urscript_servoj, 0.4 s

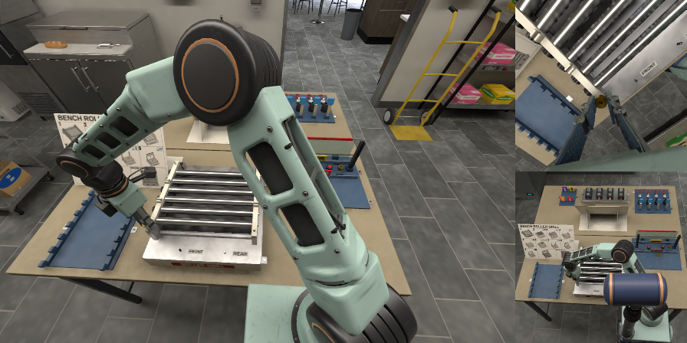R joints -39 41 37 94 -29 54 -66, 256 482 154, 0 1 -100, -47 -88 -1, 24. Torso joints 441. Base. Head 3 50. Camera -3 139 716, 64 3 -76, 5 -100 0
servoj([-0.6824, 0.7197, 0.6395, 1.6336, -0.5032, 0.9510, -1.1549])
rq_move(211)
set_torso([0.441])
set_base([0.000, 0.000, 0.0000])
set_head([0.0522, 0.8689])

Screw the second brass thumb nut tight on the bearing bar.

servoj([-0.8325, 0.6686, 0.4162, 1.6316, -0.3181, 0.9107, -0.3195])
rq_move(229)
